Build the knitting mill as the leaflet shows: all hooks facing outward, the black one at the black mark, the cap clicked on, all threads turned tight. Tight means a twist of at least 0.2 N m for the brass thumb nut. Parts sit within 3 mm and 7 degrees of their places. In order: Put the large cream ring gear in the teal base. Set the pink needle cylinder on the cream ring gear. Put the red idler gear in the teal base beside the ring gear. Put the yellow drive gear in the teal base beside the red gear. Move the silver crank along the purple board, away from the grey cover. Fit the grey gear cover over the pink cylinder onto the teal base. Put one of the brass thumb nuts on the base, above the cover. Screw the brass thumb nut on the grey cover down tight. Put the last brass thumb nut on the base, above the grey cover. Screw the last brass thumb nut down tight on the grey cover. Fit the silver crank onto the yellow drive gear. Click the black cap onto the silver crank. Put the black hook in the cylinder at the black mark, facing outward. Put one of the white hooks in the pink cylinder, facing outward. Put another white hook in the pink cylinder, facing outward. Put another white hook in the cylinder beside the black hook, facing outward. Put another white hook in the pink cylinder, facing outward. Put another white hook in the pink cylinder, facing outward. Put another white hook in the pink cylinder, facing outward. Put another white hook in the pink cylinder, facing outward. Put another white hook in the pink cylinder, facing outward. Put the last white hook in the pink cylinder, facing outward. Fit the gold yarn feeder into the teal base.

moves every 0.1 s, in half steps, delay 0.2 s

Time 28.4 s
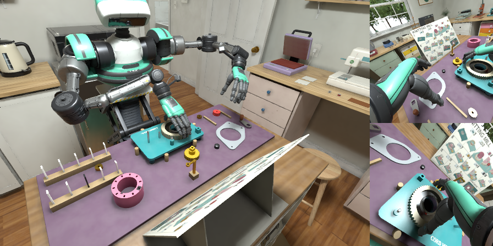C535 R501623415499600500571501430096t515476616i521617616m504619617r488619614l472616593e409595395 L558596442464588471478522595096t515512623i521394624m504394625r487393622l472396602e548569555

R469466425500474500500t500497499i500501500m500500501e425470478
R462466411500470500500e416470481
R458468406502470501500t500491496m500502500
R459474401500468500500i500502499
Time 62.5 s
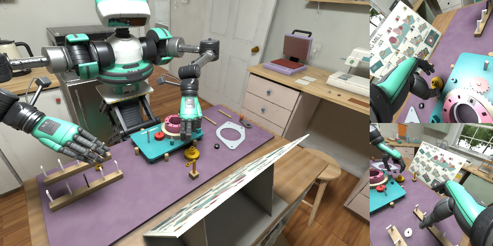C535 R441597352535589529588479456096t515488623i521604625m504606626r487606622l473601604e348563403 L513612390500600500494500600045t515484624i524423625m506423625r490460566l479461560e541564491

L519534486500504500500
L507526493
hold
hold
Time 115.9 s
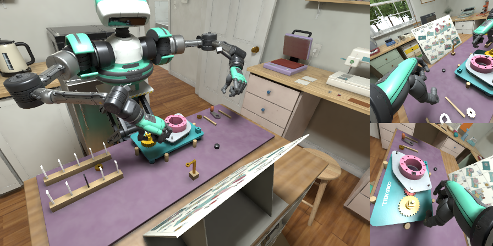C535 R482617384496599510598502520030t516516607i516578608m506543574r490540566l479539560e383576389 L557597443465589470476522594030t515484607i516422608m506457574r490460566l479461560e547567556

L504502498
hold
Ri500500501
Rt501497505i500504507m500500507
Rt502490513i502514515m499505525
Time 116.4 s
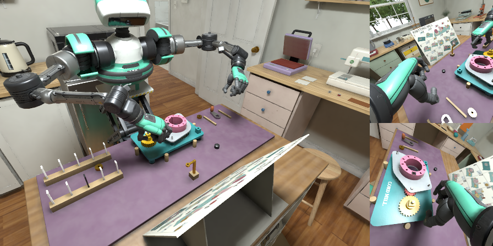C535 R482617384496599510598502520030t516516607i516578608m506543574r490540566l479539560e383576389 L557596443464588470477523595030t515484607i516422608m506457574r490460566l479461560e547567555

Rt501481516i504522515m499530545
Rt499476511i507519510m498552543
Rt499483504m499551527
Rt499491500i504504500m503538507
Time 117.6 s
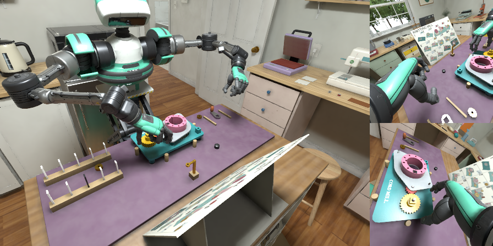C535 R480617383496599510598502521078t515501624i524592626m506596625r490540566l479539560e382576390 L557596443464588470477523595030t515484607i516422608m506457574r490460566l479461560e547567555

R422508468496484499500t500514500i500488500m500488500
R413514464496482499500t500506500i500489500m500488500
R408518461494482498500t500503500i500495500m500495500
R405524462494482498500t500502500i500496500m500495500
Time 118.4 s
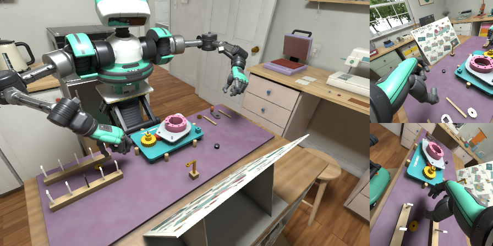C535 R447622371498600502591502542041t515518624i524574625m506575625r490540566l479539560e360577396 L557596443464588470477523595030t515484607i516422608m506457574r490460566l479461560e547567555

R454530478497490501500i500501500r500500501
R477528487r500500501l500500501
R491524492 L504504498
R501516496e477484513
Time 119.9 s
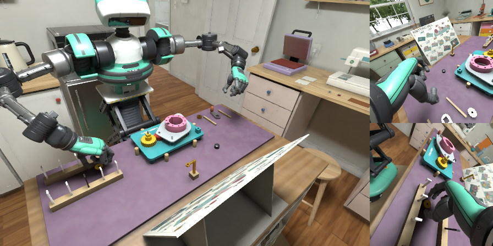C535 R433630366498600499587502550039t515520624i524574625m506573625r490540566l478539559e353576400 L557596443464588470477523595030t515484607i516422608m506457574r490460566l479461560e547567556

R501516496
hold
hold
hold
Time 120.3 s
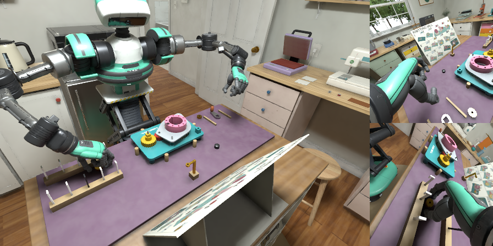C535 R433633366498600499587502550039t515520624i524574625m506573625r490540566l478539559e353577400 L557596443464588470477523595030t515484607i516422608m506457574r490460566l479461560e547567556

Rt500506500i500495500m500494500
Rt500512500i500489500m500489500
Rt500512500i500488500m500488500
Rt500503500i500499500m500499500
Rt501508498i499497499m500497498r500500498l501500499
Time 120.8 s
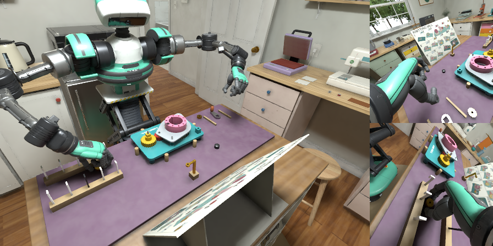C535 R433633366498600499587502550025t515527625i524567625m506566626r490540566l478539559e353577400 L557596443464588470477523595030t515484607i516422608m506457574r490460566l479461560e547567556

Rt501515495i499494498m500494497r500500497l501500497
Rt502518494i499491497m500491496
Ri499491497r500500497l501500497
Rt501517495i499489497m500490497r500500497l501500498
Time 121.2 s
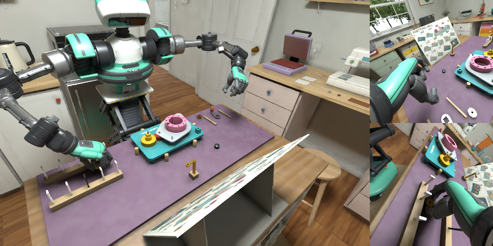C535 R433633366498600499587502550019t515531624i524565625m506564625r490540564l479539558e353577400 L557596443464588470477523595030t515484607i516422608m506457574r490460566l479461560e547567556

Rl501500498
Rt501518494r500500497l500500498
Ri498490497m499491496l500500498
Rt502519493r500501497l500500498
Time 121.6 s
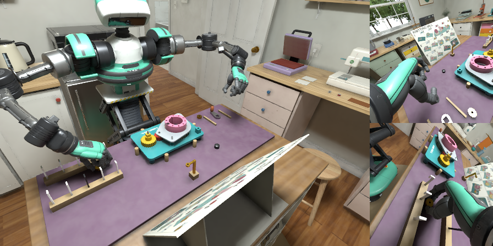C535 R433633366498600499587502550018t515531624i524564625m506563625r490540561l480539555e353577400 L557596443464588470477523595030t515484607i516422608m506457574r490460566l479461560e547567556

R502500497l500501498
R503492495
R507480497501502498500r499501498
R518466502501508498500
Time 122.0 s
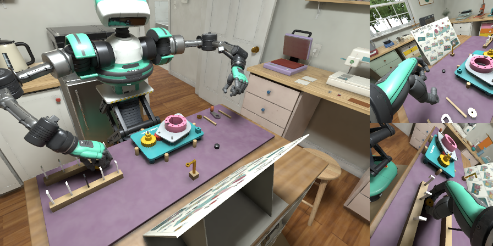C535 R433633366498600499587502550018t515531624i524564625m506563625r490541558l479540552e353577400 L557596443464588470477523595030t515484607i516422608m506457574r490460566l479461560e547567556

R532458510502514501500l500501499
R557458520502522501500
R578462527500530500500r500502499
R593470534500536500500
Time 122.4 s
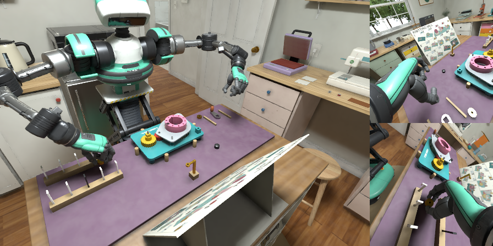C535 R437625368498600500590502544018t515531624i524564625m506563625r490541557l478541551e353576399 L557596443464588470477523595030t515484607i516422608m506457574r490460566l479461560e547567556

R599474539500540500500
R603476541500540500500e517486490
R604476540499540497500e526484486
R604476540499542497500e539484483
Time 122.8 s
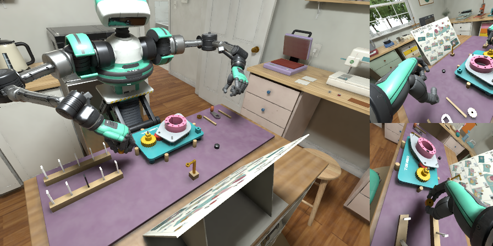C535 R456619376498600500598502520018t515531624i524564625m506563625r490543556l478541551e359576397 L557596443464588470477523595030t515484607i516422608m506457574r490460566l479461560e547567556

R603478541500542500500e550486481
R603478541500542500500e564484481
R602478538500540500500e572480484
R593482534498536499500
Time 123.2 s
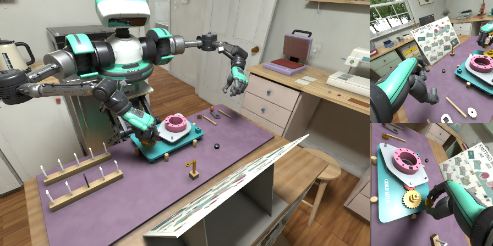C535 R476614384498600500600502491018t515531624i524564625m506563625r490543556l478541551e371574392 L557597443464588470477523595030t515484607i516422608m506457574r490460566l479461560e547567555

R577488529498532499500
R559500521500524500500
R540510513500516500500
R521516505500508500500
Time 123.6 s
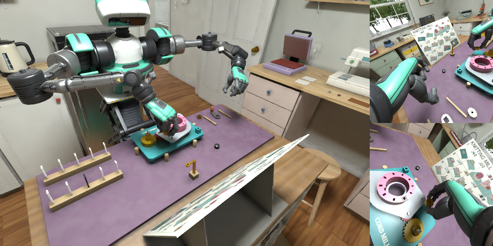C535 R493610391498600500595502468018t515531624i524564625m506563625r490543556l478541551e388572389 L557596443464588470477523595030t515484607i516422608m506457574r490460566l479461560e547567556

R510516500
R504514498
hold
hold
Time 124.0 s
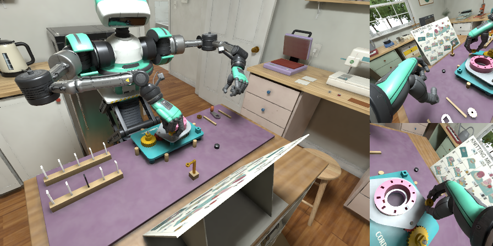C535 R497613393498600500593502463018t515531624i524564625m506563625r490543556l478541551e393573389 L557596443464588470477523595030t515484607i516422608m506457574r490460566l479461560e547567556

R502504497
hold
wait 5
R502504497501496496500
R501508498502494494500
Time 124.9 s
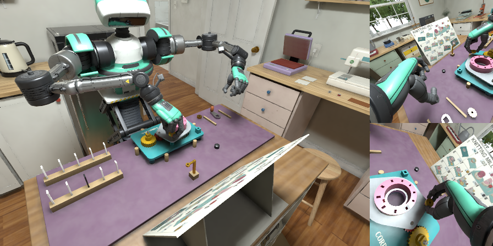C535 R497613393498600500593502463018t515531624i524564625m506563625r490543556l478541551e393573389 L557596443464588470477523595030t515484607i516422608m506457574r490460566l479461560e547567556

R501510498
hold
R504506498
R504508498
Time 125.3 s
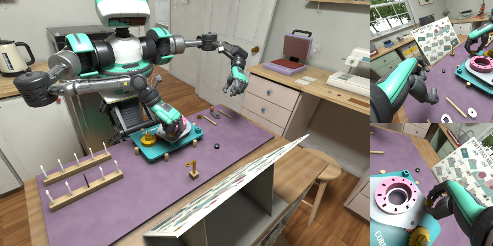C535 R497614393501600500594499465018t515531624i524564625m506563625r490543556l478541551e392574389 L557596443464588470477523595030t515484607i516422608m506457574r490460566l479461560e547567556

R502508497
R502508497
hold
hold
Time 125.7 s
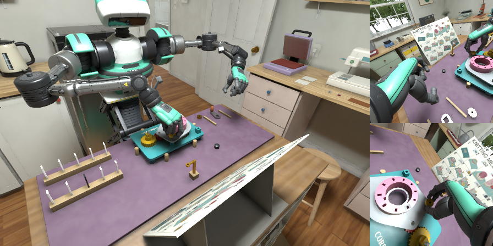C535 R497615393501600500594499465018t515531624i524564625m506563625r490543556l478541551e392575389 L557596443464588470477523595030t515484607i516422608m506457574r490460566l479461560e547567556

hold
R502506497t503518494i498489496l500501500
R502508497
R502510497
R504508498
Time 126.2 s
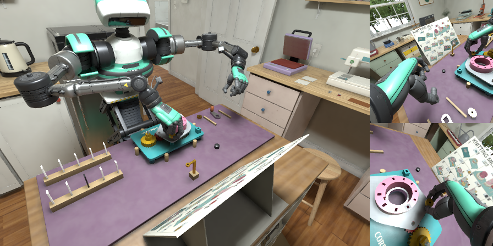C535 R497616393501600500594499465018t515531624i524564625m506563625r490543556l478542551e392575389 L557596443464588470477523595030t515484607i516422608m506457574r490460566l479461560e547567556

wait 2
Rt501514496i499492498m500494498
Rt500505499i500497499m500498499
Rt500499500i500501500m500501500
Rt500499500i500501500m500501500
R502504497t500498500i500502500m500502500
Rt500498500i500502500m500502500
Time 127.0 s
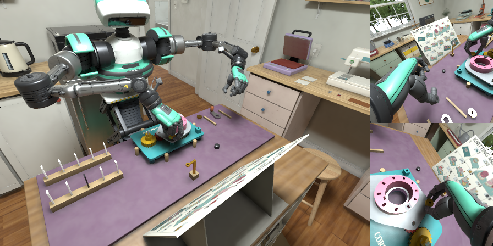C535 R497617393501600500594499465021t515529624i524566625m505564625r490543556l478542551e392575389 L557596443464588470477523595030t515484607i516422608m506457574r490460566l479461560e547567556

Rt500494500i500506500m500507500r500499501l500499501
Rt500489500i500510500m500511500r500499502l500500503
Ri500508500r500498506l500499504
Rm501506500r500499504l501498506
Rr500497504
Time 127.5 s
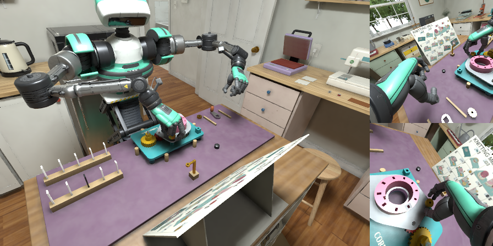C535 R497617393501600500594499465037t515521624i524574625m506573625r490542557l478542553e392576389 L557596443464588470477523595030t515484607i516422608m506457574r490460566l479461560e547567556

Rr500498504l501499502
R505502496l500500502
R519502494501500503500
R533502491498500506500r500501501
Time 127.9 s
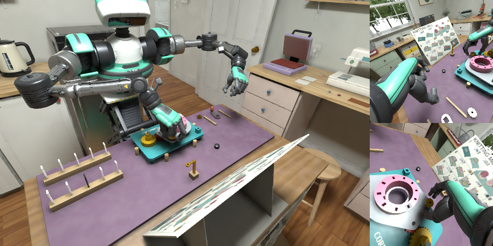C535 R497617393501600500594499465045t515517624i524576625m506577625r490539563l478540557e392576389 L557596443464588470477523595030t515484607i516422608m506457574r490460566l479461560e547567556

R537504499r500501501
R533504508r500501501
R533504505l501499501e514486500
R536504498t501507500r500500501
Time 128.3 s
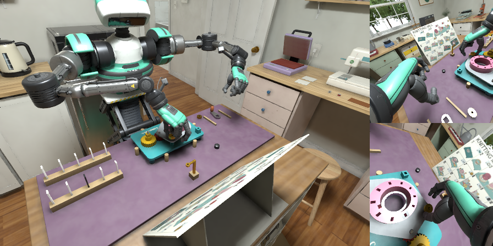C535 R502617393498600500594502465050t514512624i524576625m506577625r490540565l478540559e397575389 L557596443464588470477523595030t515484607i516422608m506457574r490460566l479461560e547567555

R534504482t500509500
R526504472t498511500
R512504465t496511499
R497504462500500500500t494508499
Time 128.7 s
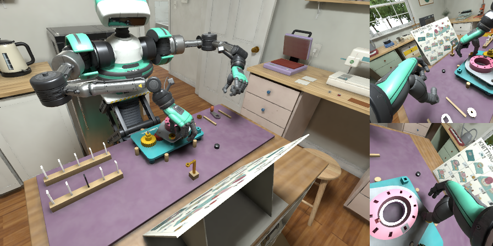C535 R508617393498600500594502465049t520513625i524576625m506577625r490540566l479539560e403575390 L557596443464588470477523595030t515484607i516422608m506457574r490460566l479461560e547567556

R483504469t493503499
R473504479t494499500
R472502498t498495501
R472504510t499491501
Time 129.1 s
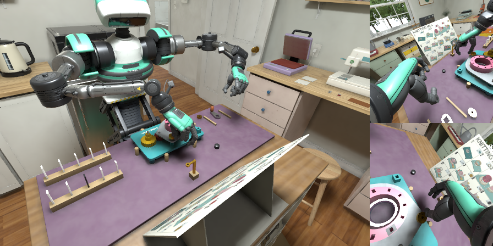C535 R506617387498600500594502465036t514525623i524576625m506577625r490540566l479539560e403575390 L557596443464588470477523595030t515484607i516422608m506457574r490460566l479461560e547567556

R481504521t501489502
R491504528t504488502
R507504532t507489501
R520504528t509494501
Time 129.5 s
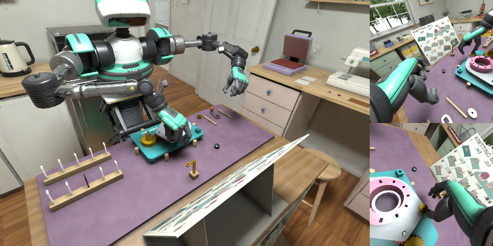C535 R501617389498600499594501465041t508520624i524576625m506577625r490540566l479539560e397575389 L557596442464588470477523595030t515484607i516422608m506457574r490460566l479461560e547567555

R533504515t509499500
R536504500t507503500e516486501
R533504484t504505500
R525502474t501508500
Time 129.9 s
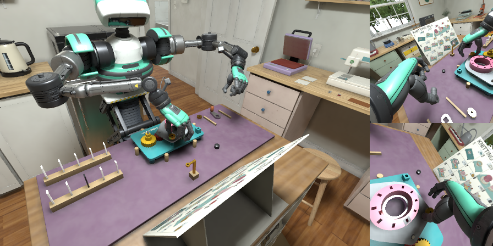C535 R505617394498600500594502465053t517509625i524576625m506577625r490540566l479539560e400575389 L557596443464588470477523595030t515484607i516422608m506457574r490460566l479461560e547567556

R513502467t498507500
R498502467t495507500
R484502470t493506500
R473504476t490502500
